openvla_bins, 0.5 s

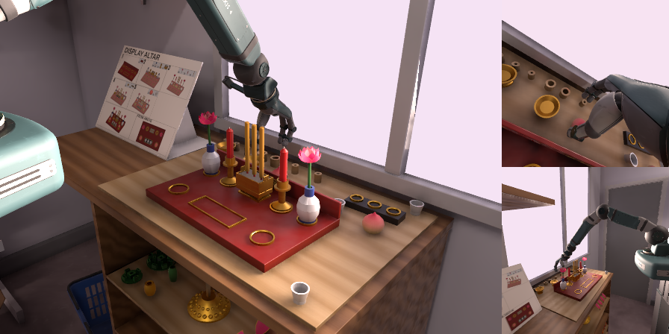R 51 -61 1088, -14 87 48, 78 -20 59, 67, tips 15 6 124, 24 88 126, 7 88 126. Base. Camera 509, 1 -91 -42

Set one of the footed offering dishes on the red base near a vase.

99 141 171 131 120 130 179 128 128 128 128 128 128 128 128 128 128 128 128
